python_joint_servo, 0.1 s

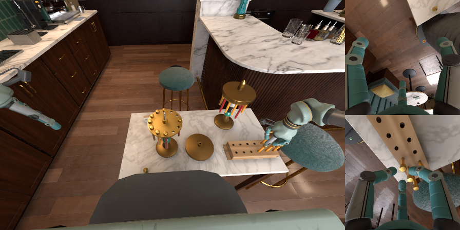R joints 88 77 -117 93 -112 73 -122, 394 -524 167, 0 0 -100, 48 -88 -1, 29, tips 0 -23 146, 20 11 146, -19 11 146. L joints 136 78 -113 122 -118 131 -93, 334 398 461, 0 0 -100, 0 -100 0, 142, tips 0 82 147, 71 -41 147, -71 -41 147. Torso joints 469. Base. Camera 102 -6 760, 64 -4 -76, -6 -100 0
right.servo_j([1.541, 1.340, -2.036, 1.622, -1.954, 1.268, -2.135])
right.gripper.move(0.029)
right.move_thumb(0.000, -0.023, 0.146)
right.move_index(0.020, 0.011, 0.146)
right.move_middle(-0.019, 0.011, 0.146)
left.servo_j([2.380, 1.357, -1.974, 2.132, -2.052, 2.281, -1.616])
left.gripper.move(0.142)
left.move_thumb(0.000, 0.082, 0.147)
left.move_index(0.071, -0.041, 0.147)
left.move_middle(-0.071, -0.041, 0.147)
torso.move(0.469)
base.move(0.000, 0.000, 0.000)

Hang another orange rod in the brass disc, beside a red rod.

right.servo_j([1.535, 1.345, -2.036, 1.613, -1.958, 1.255, -2.147])
right.move_thumb(0.000, -0.022, 0.146)
right.move_index(0.020, 0.012, 0.146)
